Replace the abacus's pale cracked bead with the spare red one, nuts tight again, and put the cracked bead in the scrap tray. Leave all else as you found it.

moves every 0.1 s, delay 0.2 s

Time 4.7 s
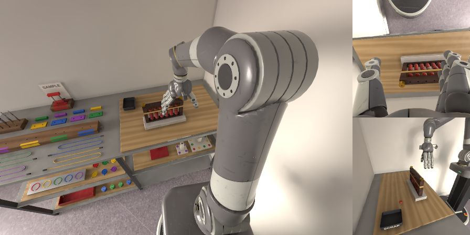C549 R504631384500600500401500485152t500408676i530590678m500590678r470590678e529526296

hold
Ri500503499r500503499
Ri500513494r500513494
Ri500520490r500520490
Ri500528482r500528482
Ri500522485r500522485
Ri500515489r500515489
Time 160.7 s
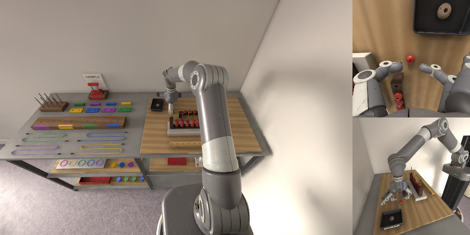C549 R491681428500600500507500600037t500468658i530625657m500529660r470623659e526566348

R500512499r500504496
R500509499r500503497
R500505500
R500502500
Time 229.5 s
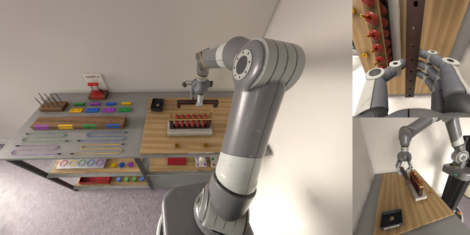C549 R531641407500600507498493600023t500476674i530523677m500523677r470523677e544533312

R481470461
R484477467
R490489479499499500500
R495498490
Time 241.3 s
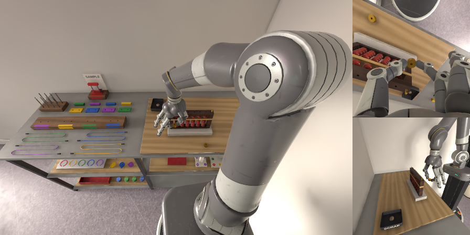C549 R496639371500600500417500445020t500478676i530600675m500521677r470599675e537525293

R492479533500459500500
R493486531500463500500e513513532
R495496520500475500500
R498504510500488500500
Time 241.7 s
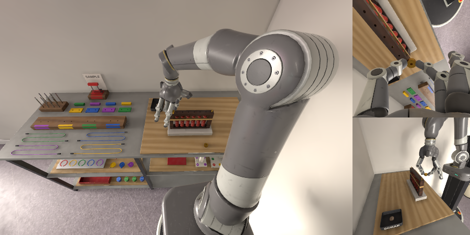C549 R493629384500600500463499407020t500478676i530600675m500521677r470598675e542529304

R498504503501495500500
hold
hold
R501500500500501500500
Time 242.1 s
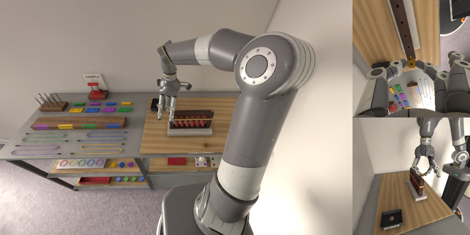C549 R492631387500600500474500403020t500478676i530600675m500521677r470598675e543531308

hold
hold
hold
R501505500
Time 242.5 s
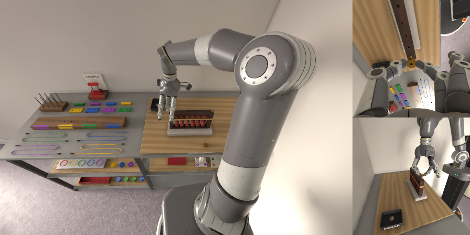C549 R492631387500600500474500404020t500478676i530600675m500521677r470598675e543531308

R501510500
R500510501
R500508500
R500507500
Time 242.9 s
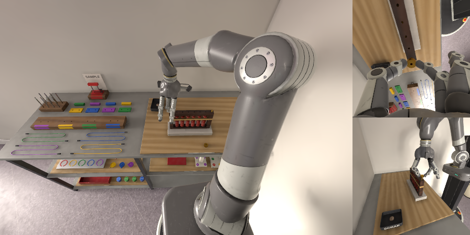C549 R493634387500600500474500404020t500478676i530600675m500521677r470598675e543532309

R500507500
R500507500
R500506500
R500504500
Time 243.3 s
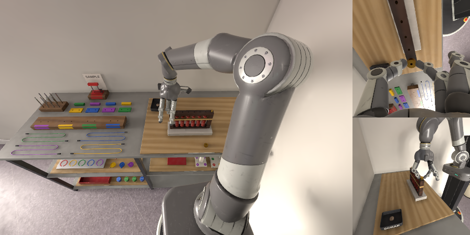C549 R493637387500600500474500404020t500478676i530600675m500521677r470598675e544532311

hold
hold
R501501500500522500500t500510496i500501499m500485495
R501501499500544500500m500483494r500499500
R500501499500551499500i500500499
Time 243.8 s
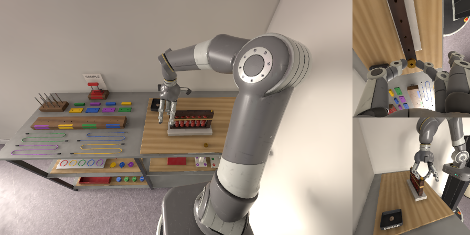C549 R493638387500600500469500405020t500478675i530600675m500521677r470598675e543532310

R500501499499552500500i500498501r500499500
R500500499500551500500i500496501r500498501
R500500500500551500500i500495502
R500501500500551500500
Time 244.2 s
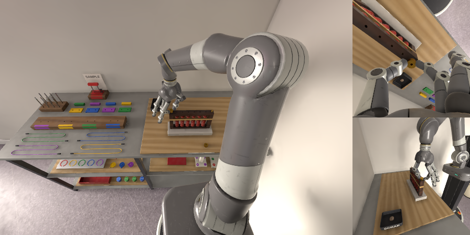C549 R492638387500600500407500463019t500478675i530598675m500521677r470596676e538531308

R500500500500549500500
R500500500500548500500
R500501500500549500500
R500500501500549500500
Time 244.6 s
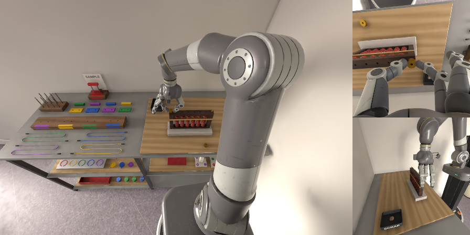C549 R492638387500600500404500530019t500478675i530595676m500521677r470595677e534530306

R500500501500549500500
R500500501500548500500e496500501
R500500501500548500500
R500501501500549500500
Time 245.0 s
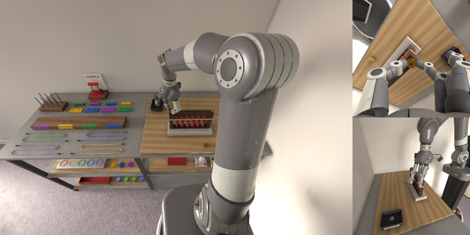C549 R492638387500600500451500587019t500478675i530595676m500521677r470595677e532530306

R500500501500549500500
R501500501500549500500
R501500501500548500500
R501500501500548500500
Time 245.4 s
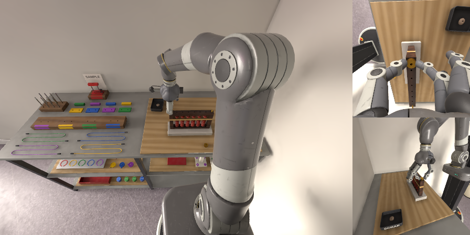C549 R492638387500600500534500594019t500478675i530595676m500520677r470595677e529529305

R501500501500549500500
R501500501500549500500
R501500501500548500500
R501500501500548500500
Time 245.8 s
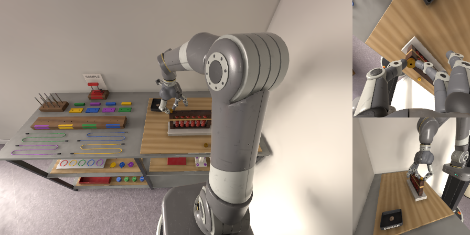C549 R492638388500600500585500553019t500477675i530595676m500520677r470595677e526529304

R501500501500549500500
R501500500500549500500
R501500500500548500500
R501500500500548500500
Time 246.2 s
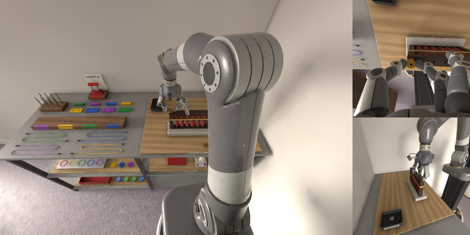C549 R492638388500600500598500481019t500477675i530595676m500520677r470595677e524529303

R501500500500549499500m500487496e498501500
R501500500500549499500t500505498m500494498
R501500500500548500500t500499500m500500499
R501500500500537500500t500498500m500501500
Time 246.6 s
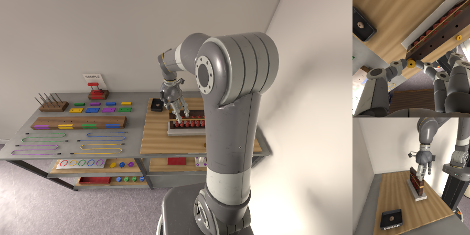C549 R492638388500600500558500419019t500477675i530595676m500520677r470595677e522529302

R501500500500517500500t500497500m500502500
R500500500500504500500t500496500m500503500
hold
R500501500500488500500m500502500
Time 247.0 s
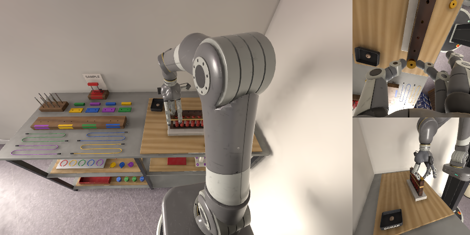C549 R493638388500600500518500402024t500475675i530595676m500523678r470595677e521529302

R499501500500468500500t500498500i500514493m500502500r500513493
R499500500500455500500t500498500i500517491m500502500r500520488
R499499500500452500500i500517490r500522486
R500500500500452500500i500516489m500502500r500516489
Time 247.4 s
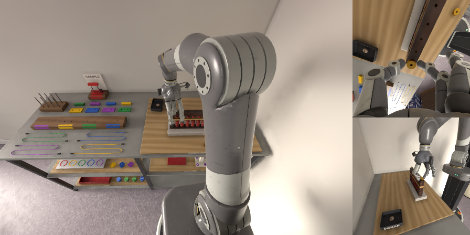C549 R492638388500600500549500413030t500472675i530601673m500525678r470601674e522529302

R500500500500451500500i500514490r500512491
R500500500499451500500i500511492r500507494
R500500500499452500500
R499500500500452501500i500502498r500501499
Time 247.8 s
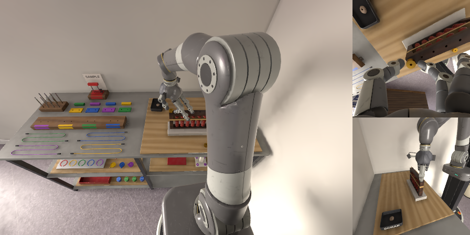C549 R492638388500600500595500470033t500471675i530621660m500527678r470622659e524529303

R499500500500451501500r500505496
R500500500500451500500r500505496
R500500500500452500500r500503497
R499500499500452500500
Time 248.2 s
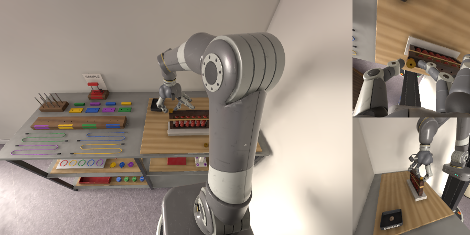C549 R492638388500600500590500544033t500471675i530624657m500528678r470623658e526529304

R500500499500452500500e509500503
R500500499500452500500r500503497
R501500500500451500500
R500499499499451500500
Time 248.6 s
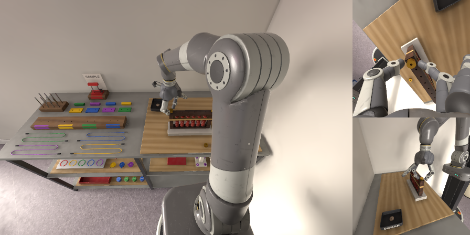C549 R492639387500600500527500596033t500471675i530624657m500528678r470622659e529530305

R500499499499452500500
R500500499500452501500
R501500499500452501500
R501500500500452500500
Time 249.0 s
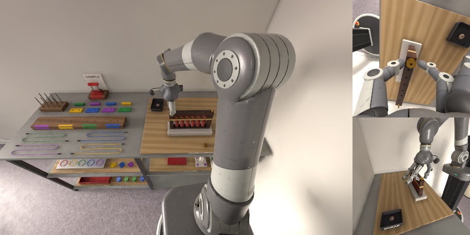C549 R492639387500600500453500588033t500471675i530624657m500528678r470623659e532530306

R501500500500451500500
R500500500500451500500
R501500500500452500500
R501500500500452500500
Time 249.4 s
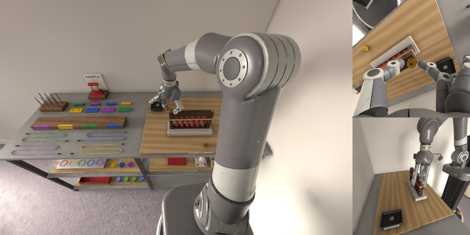C549 R492638387500600500408500540033t500471675i530624657m500528678r470623659e535530307

R500500500500450500500e511503505
R500500500500449500500t500504500m500496500r500502498
R501500501500450500500
R500500501500450500500
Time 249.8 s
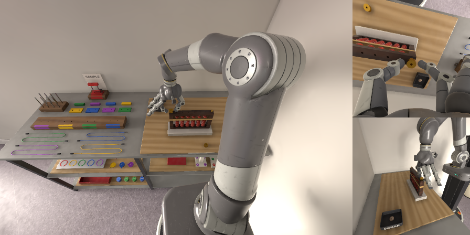C549 R492638387500600500406500465033t500471675i530624657m500528678r470623659e539531309

R500500501500449500500t500504500m500496500
R500500500500452500500t500504501m500496501
R501500500500471500500
R500500500500491500500t500499500m500499500
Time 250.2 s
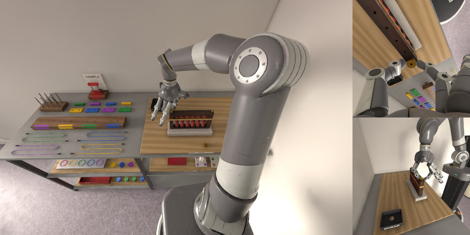C549 R492638387500600500458500409024t500475675i530624657m500523678r470622660e543533311

Rt500503498i500498502m500493497r500502498
R500500500t500507497i500493506m500487495r500498502
R500500500500504500500t500510496m500484493r500494505
R500499500500522500500i500492506r500492506
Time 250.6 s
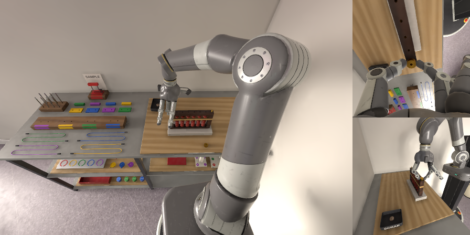C549 R492639387500600500474500403021t500477675i530624658m500521678r470621660e543533311

R500499500500542500500t500510497i500492506m500484494r500491507
R500499501500550500500i500492506r500493505
R500499501500551500500i500492505r500493504
R499499501500551500500i500492505r500496502
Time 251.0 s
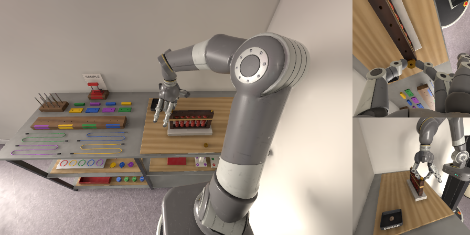C549 R492639387500600500436500424018t500478675i530614666m500520677r470613667e540532310

R499499501500551499500i500492505m500483494r500496503
R500499502500551499500i500492505r500493504
R500499502501551500500i500493504r500494503
R500499502501550500500i500496502m500484494r500499500
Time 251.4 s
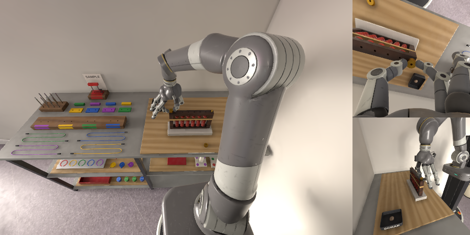C549 R492639387500600499400500492018t500478675i530605672m500520677r470607671e536531308

R500499502500549500500i500498501r500498501
R501499503500549500500t500510496i500498501r500496502e497500499
R501499502500549500500
R501499502500548500500
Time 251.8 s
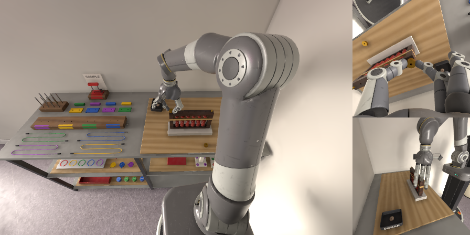C549 R492639387500600499430500571018t500478675i530599675m500519677r470601674e533530307

R502499502501548499500
R502499502501549499500t500511496i500499500r500498501
R502499502500549500500
R502499502500548500500
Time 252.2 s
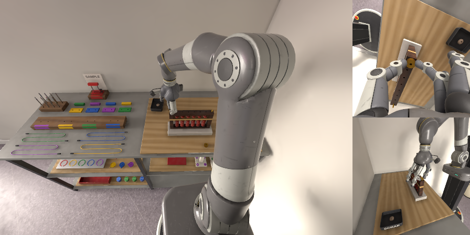C549 R492638388500600500489500599018t500477676i530598675m500519677r470598675e530530306

R502499501500549500500i500497501m500486495
R502499501501549500500
R502499501501548500500
R502499501500549500500
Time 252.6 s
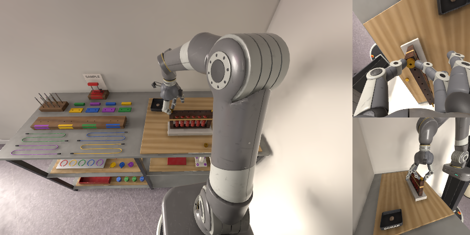C549 R492638388500600499560500580018t500477676i530596676m500519677r470597676e527529305

R502499501500549500500
R502499500500548499500
R502499500500548499500
R502499500500549500500
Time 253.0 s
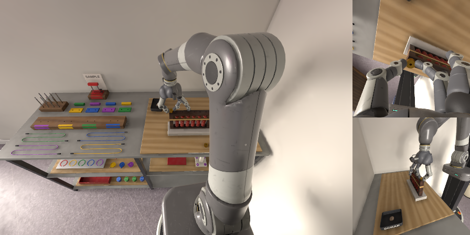C549 R492638388500600500599500517018t500477676i530594676m500519678r470597676e525529303

R502499500500549500500
R501499500500549500500e498499499
R501499500500549500500t500510496m500488495r500499500
R501499500500548499500t500504499m500495498
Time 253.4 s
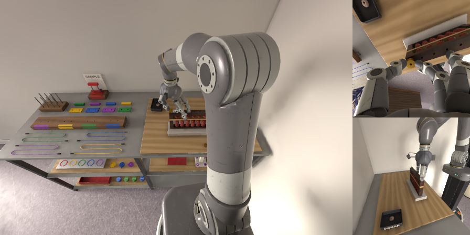C549 R493639387500600500583500445018t500477676i530594676m500519678r470597676e523529303

R501499500500548499500t500499500m500500499r500501500
R501499500500536500500t500497500m500501500r500501500
R501499500500515500500t500496500m500502500
R500500500500503500500t500495500m500503500
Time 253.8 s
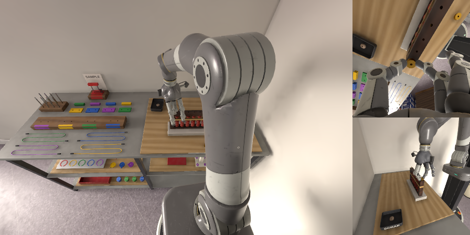C549 R493638387500600500521500402022t500476676i530594676m500521678r470597676e521529302

Ri500513494m500506500r500511494
R499501499500486500500t500497500i500517491r500519488
R500500499500466500500i500521487r500520487
R501500500500454500500i500518487r500517488
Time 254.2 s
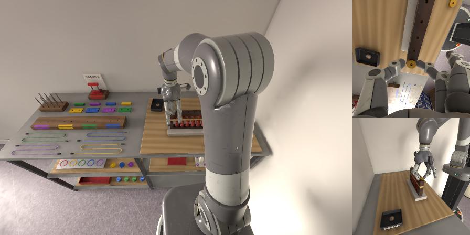C549 R493638387500600500521500402030t500472676i530601674m500525678r470602674e521529302

R501500501500451500500t500499500i500514490r500511491
R500500501500451500500i500508493r500507494
R500500501500452500500i500504497
R501500501500452500500i500502498
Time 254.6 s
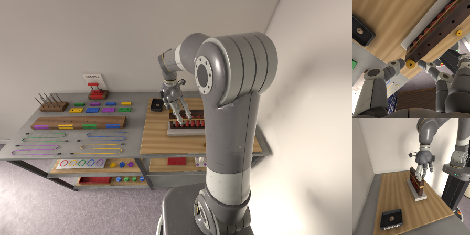C549 R493639388500600500579500438033t500471676i530622659m500528678r470621660e523529303

R500500500500451501500i500503497r500501499
R499500500500451501500i500504496
R500500500500452500500e508501503
R500500500500452500500i500503497
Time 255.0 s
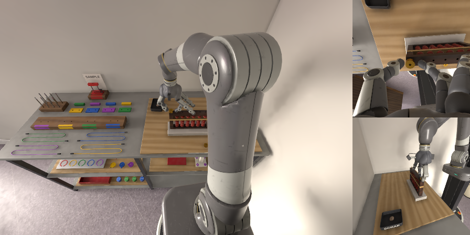C549 R493639388500600500600500509034t500470676i530621660m500528678r470624657e525529304

R500500500500452500500
R500499500500452500500
R499500500500451500500
R499500500500451500500i500503497
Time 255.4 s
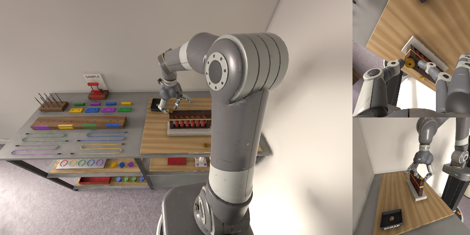C549 R493638388500600500559500581034t500470676i530620661m500528678r470624657e528529305

R500500500500452500500
R500499500500452500500
R500500499499451500500i500503497
R500500499499451500500i500503497
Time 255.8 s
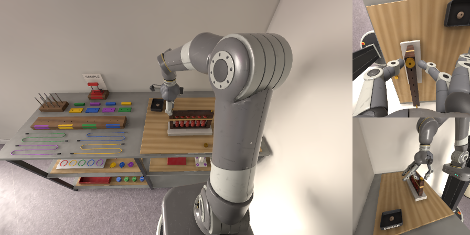C549 R492638388500600500487500599034t500470676i530619662m500528678r470624657e530530306

R500500500500452500500i500503497
R500500500500452500500i500503497e509501503
R500500499500452500500
R500500499500451500500
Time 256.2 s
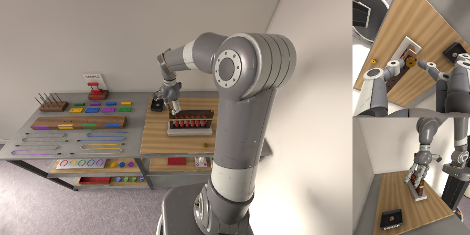C549 R492638388500600500429500570034t500470676i530617664m500528678r470624657e533530307

R500500499500450500500
R500500500500450500500i500506495
R501500500500449500500
R501500500499449500500t500505500i500509492m500495500
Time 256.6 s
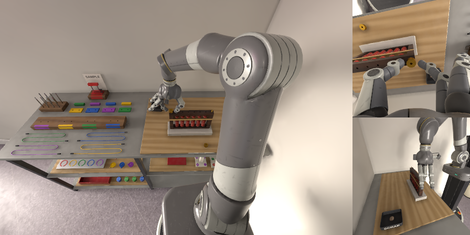C549 R492638387500600500400500501034t500470676i530615665m500528678r470624657e536531308

R501500500499449500500
R500500500500449500500m500495500e512504505
R501500500500450500500t500505500m500495500
R501500500500457500500t500505500m500500499
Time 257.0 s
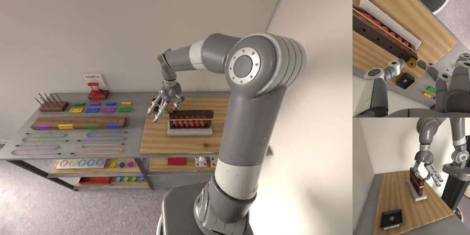C549 R492638387500600500430500429027t500474676i530620661m500524678r470624657e541532310

R500500500500476500500t500502499i500504496m500496498r500499501
R500500500500493500500t500505498i500501499m500490496r500494505
Rt500508497i500497502m500483495r500493506
Rt500509496i500494505m500483494r500492506
